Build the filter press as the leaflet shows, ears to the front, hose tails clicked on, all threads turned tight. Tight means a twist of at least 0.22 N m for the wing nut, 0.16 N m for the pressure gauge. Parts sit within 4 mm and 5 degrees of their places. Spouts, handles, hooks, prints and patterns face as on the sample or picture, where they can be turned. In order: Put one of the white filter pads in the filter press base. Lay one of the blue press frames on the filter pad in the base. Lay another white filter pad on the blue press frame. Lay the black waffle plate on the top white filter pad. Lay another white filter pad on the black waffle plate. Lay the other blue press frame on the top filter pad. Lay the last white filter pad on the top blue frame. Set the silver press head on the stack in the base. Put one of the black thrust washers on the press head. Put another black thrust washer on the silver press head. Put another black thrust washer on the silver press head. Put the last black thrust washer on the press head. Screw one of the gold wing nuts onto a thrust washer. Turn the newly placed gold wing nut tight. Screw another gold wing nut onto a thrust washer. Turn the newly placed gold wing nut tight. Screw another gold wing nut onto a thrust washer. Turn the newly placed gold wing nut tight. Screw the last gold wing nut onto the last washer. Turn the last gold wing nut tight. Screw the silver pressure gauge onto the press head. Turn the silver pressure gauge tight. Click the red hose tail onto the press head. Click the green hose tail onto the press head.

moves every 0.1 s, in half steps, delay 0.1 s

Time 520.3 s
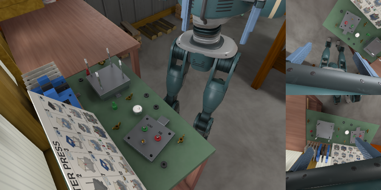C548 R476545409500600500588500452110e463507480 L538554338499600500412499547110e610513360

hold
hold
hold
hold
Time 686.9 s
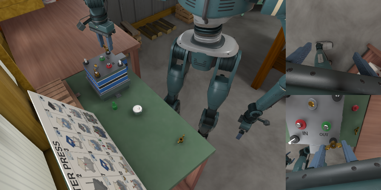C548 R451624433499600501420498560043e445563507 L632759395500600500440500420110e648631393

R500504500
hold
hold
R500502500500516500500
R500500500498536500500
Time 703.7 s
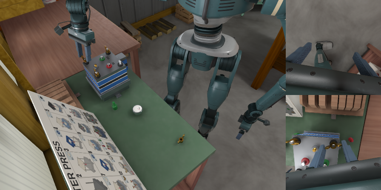C548 R428624416485598486423497564043e442566499 L632759395500600500440500420110e648631393

R500498500500538500500
R500498500500538500500
R500498500500538500500
R500498500500536500510
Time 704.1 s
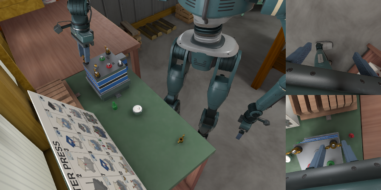C548 R428624416482598490443497582043e441568497 L632759395500600500440500420110e648631393

R500498500500522500509
R500500500500508500500
hold
R500500500500500498500
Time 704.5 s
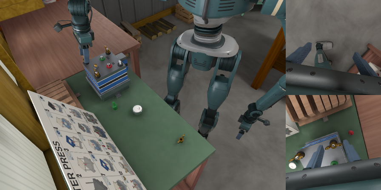C548 R428624416481598492452497588052e441568496 L632759395500600500440500420110e648631393

R500500500505500489500
R500500500509500480500
R500502500511500474500
R498502498511500474500e492506475
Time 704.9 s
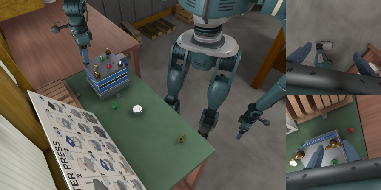C548 R428624416493600497452499588052e440570493 L632759395500600500440500420110e648631393

R486502490508498485500
R475500481
R489500477
R512500482
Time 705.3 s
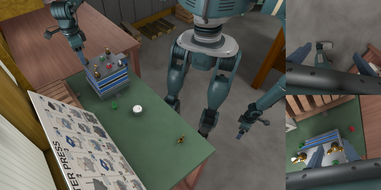C548 R425624413500600501452499587052e438571487 L632759395500600500440500420110e648631393

R537500503500490500500
R554500523500478500500
R555500516500472500500
R548500499500472500500
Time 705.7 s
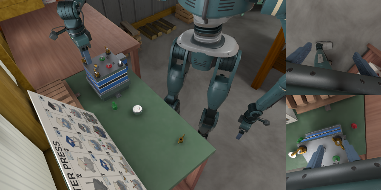C548 R434624415499600500441499581052e439570490 L632759395500600500440500420110e648631393

R534500481500474500500
R522500469500474498500
R498500458500472498500
R476500457500472500500
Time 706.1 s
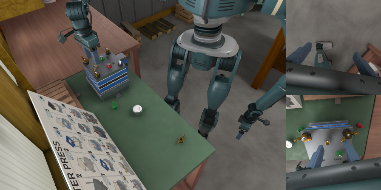C548 R438624410500600501426499568053e438573484 L632759395500600500440500420110e648631393

R464500475498472500500
R462500499498472500500
R467500525500472500500
R477500538500472500500
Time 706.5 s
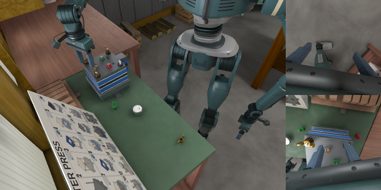C548 R432624408500600500414500551052e438573483 L632759395500600500440500420110e648631393

R497502551500474500500
R519502560500474500500
R533502550502472502500
R540500527502472500500
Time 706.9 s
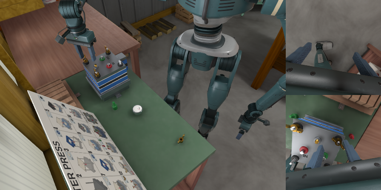C548 R434625419499600500406499533052e440569493 L632759395500600500440500420110e648631393

R539500503500474500500
R535500487500474498500
R524500466500472498500
R505500451500472500500e487514453
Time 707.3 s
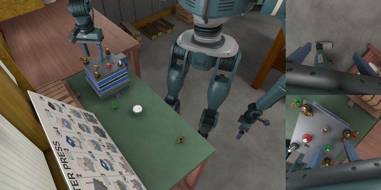C548 R440625417499600500401499514053e439570492 L632759395500600500440500420110e648631393

R484500458500472500500
R469500478500472500500
R462500501500474500500
R462500516498474500500
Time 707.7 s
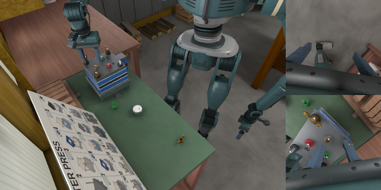C548 R436625412500600501400500494052e438571487 L632759395500600500440500420110e648631393

R467500539500472500500
R478502562500472502500
R499502561500474502500
R519500546500474500500
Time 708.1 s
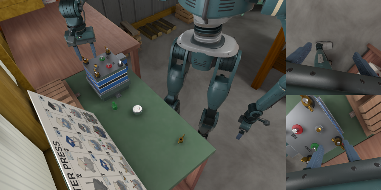C548 R432625422499600500404499474052e441567496 L632759395500600500440500420110e648631393

R532500524502474500500
R538502509502474500500
R538502484502472500500
R531500463500472500500
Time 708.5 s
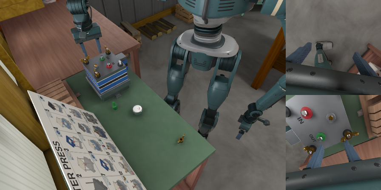C548 R438625424499600501410499456053e441567498 L632759395500600500440500420110e648631393

R510500456500472498500
R487500463500472498500
R469500478500472500500
R458500492498472500500
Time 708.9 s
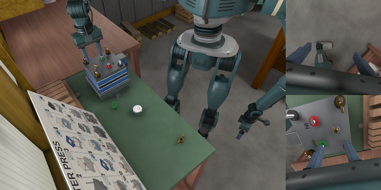C548 R437625417500600501421501438052e439570491 L632759395500600500440500420110e648631393

R450500515498472500500
R449500538500474500500
R467500549500474502500
R491500548500474502500
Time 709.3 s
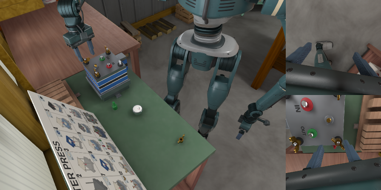C548 R428625422500600500435500424052e441567496 L632759395500600500440500420110e648631393

R512500539500474502500
R524500529502474500500
R540502509502472500500
R547502487500472500500
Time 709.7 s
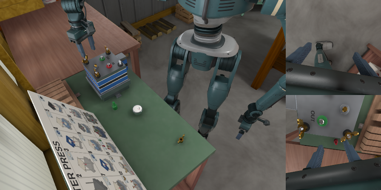C548 R432625428499600500451500413053e443565502 L632759395500600500440500420110e648631393

R534500469500472498500
R511500462500472498500
R485500464500472500500
R473500469500474500500
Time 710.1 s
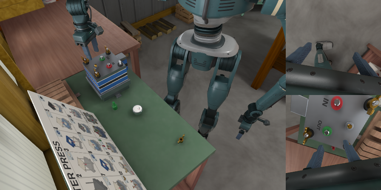C548 R435625422499600501470500405052e441568496 L632759395500600500440500420110e648631393

R461500483500484500500
R457500496
R471500492
R489500479
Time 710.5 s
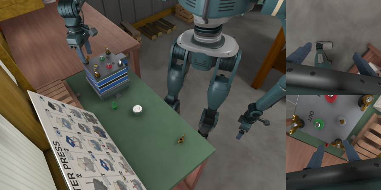C548 R428625419500600501477501403052e440569493 L632759395500600500440500420110e648631393

R501500480
hold
hold
R500500502498500500472
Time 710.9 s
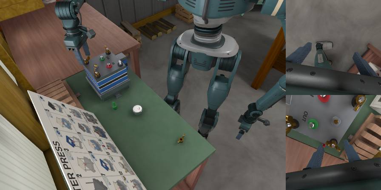C548 R428625417499600501477501403052e439570491 L632759395500600500440500420110e648631393

hold
hold
hold
hold
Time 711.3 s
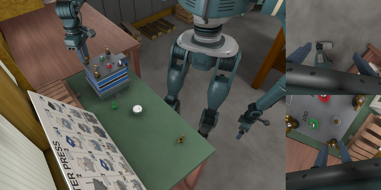C548 R428625417499600500477500403024e439570491 L632759395500600500440500420110e648631393

hold
hold
R500500500
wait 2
R500500500500544500500
R500500500500586500500
R500500500500606500500
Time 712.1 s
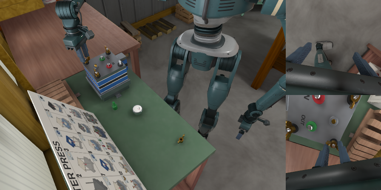C548 R428625417499600500449500414024e439570491 L632759395500600500440500420110e648631393

R500500500500608500500
R500500500500610500500
R500500500500610500500e498492500
R500500500500608500500
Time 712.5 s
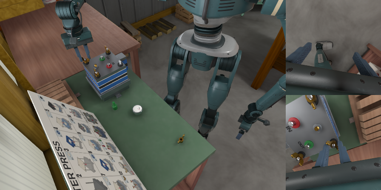C548 R428625416499600501403499475025e439570491 L632759395500600500440500420110e648631393

R500500500500602500500
R500500500500568500500
hold
hold
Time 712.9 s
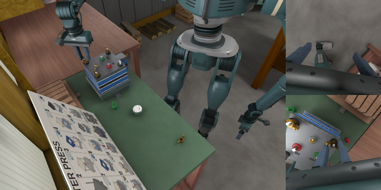C548 R428625416499600501402499521026e439570491 L632759395500600500440500420110e648631393

hold
R500500500500498500507
R500496500500490500500
R500488500500484500500
R502478498500480500500
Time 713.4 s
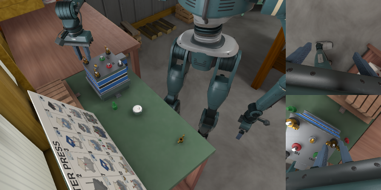C548 R428625416499600501401499516033e439570491 L632759395500600500440500420110e648631393

R516472488500478500500
R534472471500476500500
R557482449500474500500
R576494435500472500500
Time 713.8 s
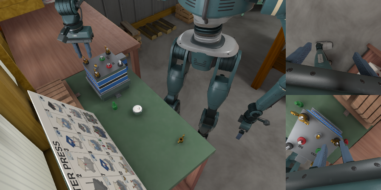C548 R433619412499600500400499500033e438571485 L632759395500600500440500420110e648631393

R585500427500470500500
R585500427500470500500
R587502427500470500500
R585504429500472498500
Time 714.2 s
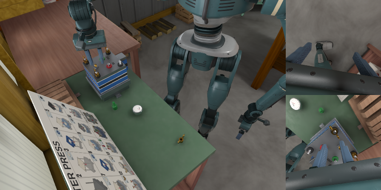C548 R451619397499600500402499478033e437576467 L632759395500600500440500420110e648631393

R585510429500474498500
R583516430500478500525
R583522430500480500500
R585524429500480500500
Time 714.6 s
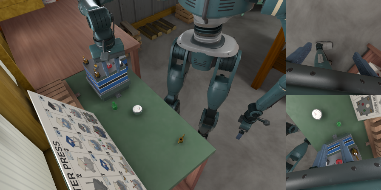C548 R468622382499600501408500461039e441580447 L632759395500600500440500420110e648631393

R585526429498482500500
R585526429498482500500
R583526432500482500500
R583526432500482498500
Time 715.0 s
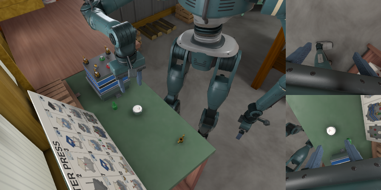C548 R486627367499600500414500449058e451584429 L632759395500600500440500420110e648631393

R583526430498482498500
R581528432498482500500
R580538436500482500500
R578548440500482500500
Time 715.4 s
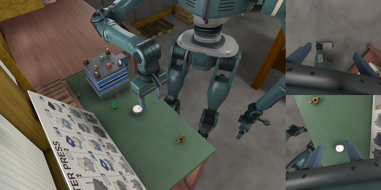C548 R503633352500600501422500438058e465586413 L632759395500600500440500420110e648631393

R571558446498482500500
R568564450498484500500
R561566457498486500500
R553560462498486498500
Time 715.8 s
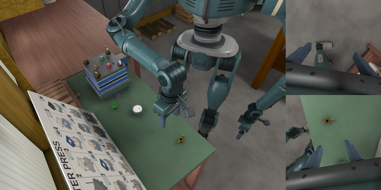C548 R518646341499600501430500429058e481589404 L632759395500600500440500420110e648631393

R538546470498490498500
R527534480500494500500
R516520488500496500500
R507510495
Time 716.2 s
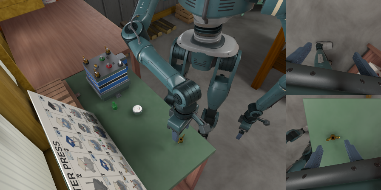C548 R526655336499600501435500424058e491591401 L632759395500600500440500420110e648631393

hold
R500500500
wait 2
R500504500
R498510500
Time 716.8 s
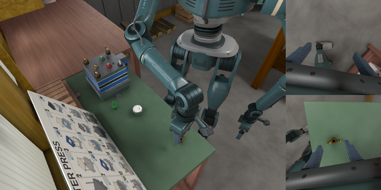C548 R527655335500600500435500424058e491591401 L632759395500600500440500420110e648631393

R498520500
R498526500
R500528500
R500526500
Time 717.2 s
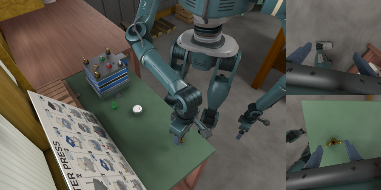C548 R526660335500600500435500424058e492593401 L632759395500600500440500420110e648631393

R500516500
R498508500
R500504500
hold
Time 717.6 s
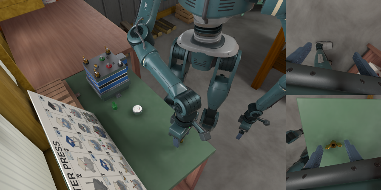C548 R526663335500600500435500424058e493594401 L632759395500600500440500420110e648631393

hold
R500500500500502500460
R500500500500502500460
R500500500500500500460
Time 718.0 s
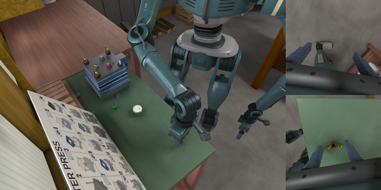C548 R526663335500600500435500424048e493594401 L632759395500600500440500420110e648631393

R500500500500500500460
R500498500500500500490
R500492500500500500490
R498482500500500500490
